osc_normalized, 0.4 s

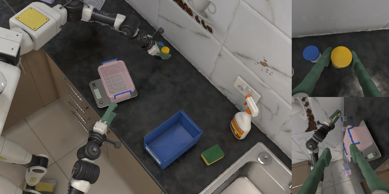R 518 199 208, 24 94 -24, -6 -23 -97, 48. L 738 645 92, 59 31 -74, 47 -88 0, 39. Camera 662 -552 1646, 0 50 -86, 99 10 6

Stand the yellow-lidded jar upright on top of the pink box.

[0.000, 0.000, 0.000, 0.000, 0.000, 0.000, 0.22, -0.002, 0.002, 0.023, 0.000, 0.000, 0.000, 0.41]
